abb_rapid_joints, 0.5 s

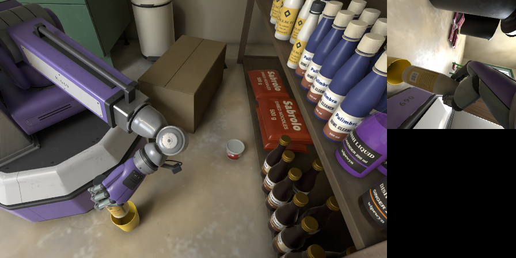R joints 73 74 24 -53 -108 52, 11 -395 243, -45 69 -57, -83 -55 -2, 32, tips 16 26 122, 22 74 124, 4 72 122, -13 66 119, -26 69 108. Torso joints 11. Camera 26 -725 749, 44 51 -74, 75 -66 0
MoveAbsJ [73.3,73.9,24.3,-53.1,-108.0,51.8], vmax, fine, tool0;
g_MoveTo 31.8;
Set_thumb [15.8,25.9,122.3];
Set_index [21.7,73.8,123.5];
Set_middle [4.3,71.5,121.6];
Set_ring [-12.6,65.8,119.0];
Set_little [-26.5,69.2,107.6];
Set_torso [10.9];

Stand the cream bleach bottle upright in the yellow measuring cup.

MoveAbsJ [72.9,69.5,37.2,-52.6,-106.1,55.6], vmax, fine, tool0;
g_MoveTo 16.3;
Set_thumb [18.4,50.0,114.2];
Set_index [20.2,50.3,118.3];
Set_middle [4.4,71.4,121.1];
Set_ring [-12.7,65.7,119.1];
Set_little [-26.8,69.5,107.6];
